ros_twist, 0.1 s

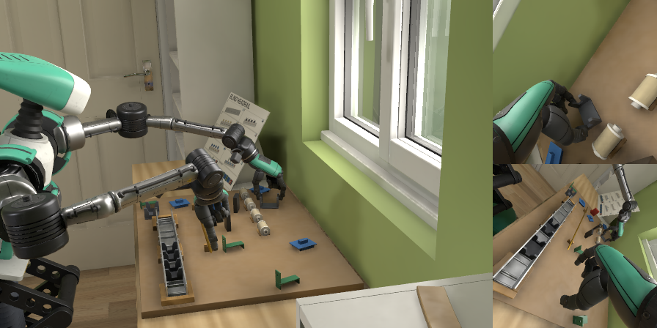R 521 -280 140, 16 0 -99, 1 100 0, 44, tips 15 6 125, 15 87 125, 6 44 74, -10 40 66, -21 39 60. L 756 182 47, 4 14 -99, -95 30 0, 33, tips 15 -12 124, 15 -78 125, 6 -44 71, -10 -40 62, -21 -39 56. Base. Camera 393 -1501 686, 16 94 -30, 98 -18 -4

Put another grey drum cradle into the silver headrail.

right_twist: {linear: {x: 0.000, y: 0.000, z: 0.000}, angular: {x: 0.00, y: 0.00, z: 0.00}}
right_gripper: {position: 0.044}
right_thumb: {thumb_x: 0.000, thumb_y: 0.000, thumb_z: 0.000}
right_index: {index_x: 0.000, index_y: 0.000, index_z: 0.000}
right_middle: {middle_x: 0.000, middle_y: 0.000, middle_z: 0.000}
right_ring: {ring_x: 0.000, ring_y: 0.000, ring_z: 0.000}
right_little: {little_x: 0.000, little_y: 0.000, little_z: 0.000}
left_twist: {linear: {x: 0.000, y: 0.000, z: 0.000}, angular: {x: 0.00, y: 0.00, z: 0.00}}
left_gripper: {position: 0.019}
left_thumb: {thumb_x: 0.000, thumb_y: 0.000, thumb_z: 0.000}
left_index: {index_x: 0.000, index_y: 0.000, index_z: 0.000}
left_middle: {middle_x: 0.000, middle_y: 0.000, middle_z: 0.000}
left_ring: {ring_x: 0.000, ring_y: 0.000, ring_z: -0.014}
left_little: {little_x: 0.000, little_y: 0.000, little_z: 0.000}
cmd_vel: {linear: {x: 0.000, y: 0.000}, angular: {z: 0.00}}
